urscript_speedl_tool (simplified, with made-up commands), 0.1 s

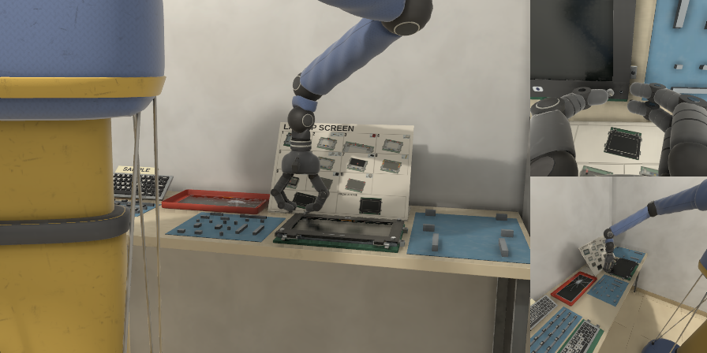R 101 418 1752, 0 100 1, -95 0 31, 30, tips 0 -27 159, 15 26 160, -15 25 160. Base. Camera 442, 0 18 98, 100 0 0

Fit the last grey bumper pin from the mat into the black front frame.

speedl(in_tool([-0.004, 0.020, -0.003, 0.00, 0.00, 0.00]), a=5)
rq_move(204)
set_thumb([0.000, 0.000, 0.000])
set_index([0.000, 0.000, 0.000])
set_middle([0.000, 0.000, 0.000])
set_base([0.000, 0.000, 0.00])
